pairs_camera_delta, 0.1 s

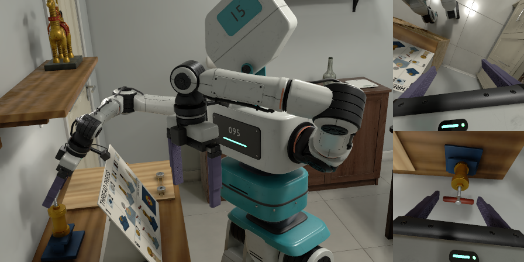R -446 196 1295, -50 81 30, 0 35 -94, 106. L -2 132 939, 5 93 35, 60 25 -76, 128. Base. Camera 810, -6 -94 -35

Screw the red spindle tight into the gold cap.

R: position x=+18 y=-8 z=-3 | L: position x=+0 y=+0 z=+0 | base forward=+0 left=+0 turn_left=+0.0
